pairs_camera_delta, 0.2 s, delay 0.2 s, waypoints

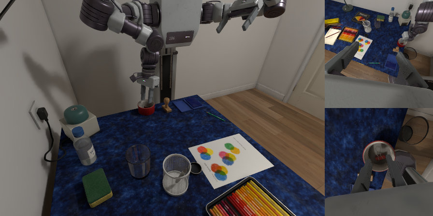R -83 -35 816, -11 89 44, -78 -36 52, 38. L 276 -321 632, -56 82 -12, -57 -28 77, 104. Camera 1242, 0 -83 -56

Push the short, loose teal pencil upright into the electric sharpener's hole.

R: position x=+18 y=-19 z=-18 rotation rx=+0.1 ry=+0.8 rz=+0.3 | L: position x=-1 y=+0 z=+0
